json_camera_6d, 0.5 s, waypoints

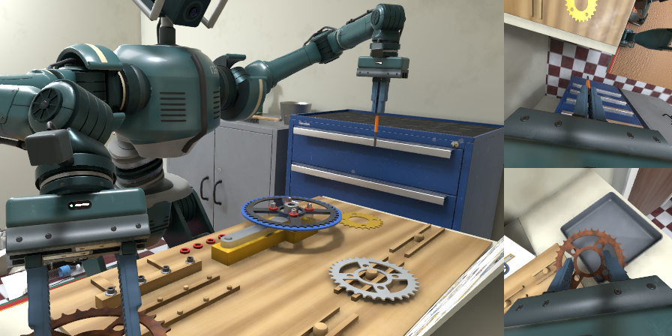R -130 138 342, 23 89 -39, -92 6 -40, 55. L 309 -147 1046, -4 97 23, -76 -18 62, 4. Base. Camera 321, 4 -97 -23
{"right": {"position": [-0.130, 0.138, 0.342], "rotation": [0.331, -0.444, -0.833, -0.916, 0.062, -0.397], "gripper": 0.055}, "left": {"position": [0.309, -0.147, 1.046], "rotation": [-0.646, 0.152, -0.748, -0.762, -0.178, 0.622], "gripper": 0.004}, "base": [0.000, 0.000, 0.000]}

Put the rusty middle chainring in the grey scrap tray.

{"right": {"position": [-0.134, 0.207, 0.275], "rotation": [0.260, -0.452, -0.853, -0.948, 0.048, -0.314], "gripper": 0.045}, "left": {"position": [0.309, -0.147, 1.046], "rotation": [-0.646, 0.152, -0.748, -0.762, -0.179, 0.622], "gripper": 0.000}, "base": [0.000, 0.000, 0.000]}
